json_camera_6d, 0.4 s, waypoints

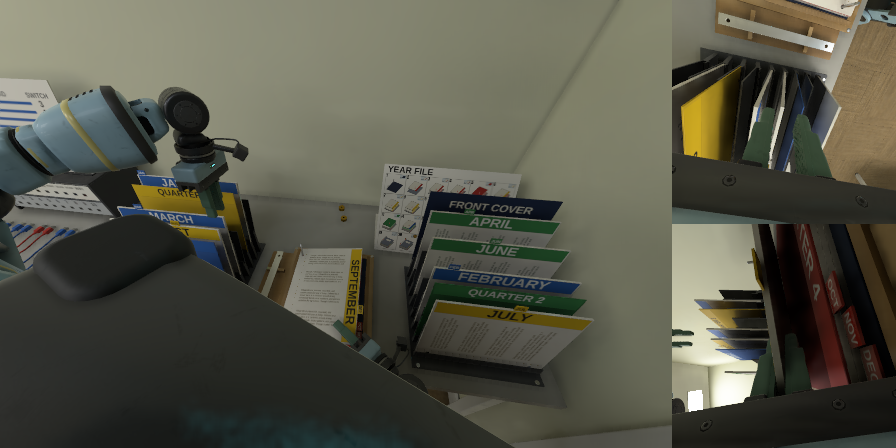R 8 263 611, -66 -43 61, 17 71 68, 5. L -278 -35 551, -3 80 59, -13 59 -80, 21. Base. Head 30 45. Camera 681, 0 -71 -71
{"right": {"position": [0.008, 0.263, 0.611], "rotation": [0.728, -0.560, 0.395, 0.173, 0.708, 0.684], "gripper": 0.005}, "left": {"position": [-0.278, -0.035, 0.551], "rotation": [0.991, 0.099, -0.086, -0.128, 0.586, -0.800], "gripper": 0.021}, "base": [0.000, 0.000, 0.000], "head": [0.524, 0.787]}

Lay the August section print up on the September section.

{"right": {"position": [0.008, 0.263, 0.610], "rotation": [0.728, -0.563, 0.391, 0.173, 0.703, 0.690], "gripper": 0.000}, "left": {"position": [-0.398, -0.038, 0.569], "rotation": [0.991, 0.098, -0.086, -0.128, 0.579, -0.805], "gripper": 0.021}, "base": [0.000, 0.000, 0.000], "head": [0.524, 0.786]}
